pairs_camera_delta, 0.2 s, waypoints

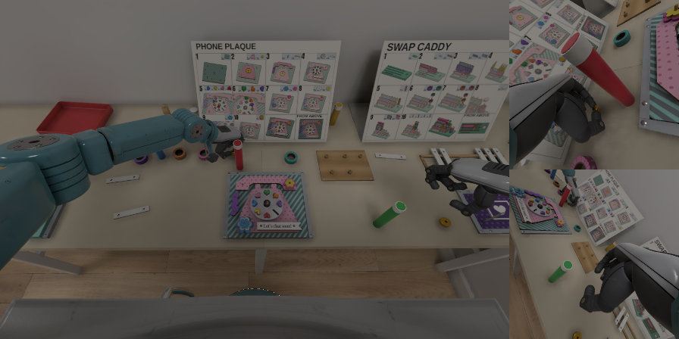R 392 57 480, 0 54 84, -50 -73 46, 17, tips 17 24 107, 17 70 107, 6 44 74. L -74 -54 751, 1 54 84, -72 59 -37, 1, tips 17 -34 106, 18 -57 108, 6 -44 65. Base. Head 0 57. Camera 1387, 0 -54 -84

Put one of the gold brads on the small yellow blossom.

R: position x=-1 y=+0 z=+0 grip=+1 thumb thumb_x=+0 thumb_y=+0 thumb_z=+0 index index_x=+0 index_y=+0 index_z=+1 middle middle_x=+0 middle_y=+0 middle_z=+0 | L: position x=+0 y=-17 z=-26 rotation rx=+0.0 ry=+0.0 rz=+0.0 grip=-1 thumb thumb_x=+1 thumb_y=-12 thumb_z=-6 index index_x=+2 index_y=+12 index_z=-7 middle middle_x=+0 middle_y=+0 middle_z=-2 | base forward=+0 left=+0 turn_left=+0.0 | head pan=+0.0 tilt=-0.3
